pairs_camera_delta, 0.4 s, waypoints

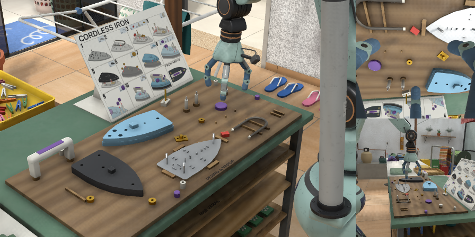R 140 -91 1627, -6 90 44, -93 10 -34, 106, tips 0 -64 147, 51 30 147, -51 30 147. Base. Camera 912, 0 -86 -50

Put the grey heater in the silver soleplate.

position x=+63 y=+53 z=+45 rotation rx=-4.3 ry=+18.1 rz=+11.1 grip=-21 thumb thumb_x=+0 thumb_y=+9 thumb_z=+0 index index_x=-15 index_y=-9 index_z=-1 middle middle_x=+15 middle_y=-9 middle_z=-1
